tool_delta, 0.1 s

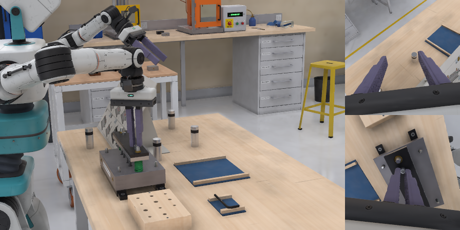R -124 491 1480, 1 100 1, -97 1 22, 11. L -58 315 1952, 72 64 -26, -33 0 -94, 72. Base. Camera 636, -1 27 96, 100 3 0

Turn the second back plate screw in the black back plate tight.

R503498501500501553489 L500500500500500500500 B500500500
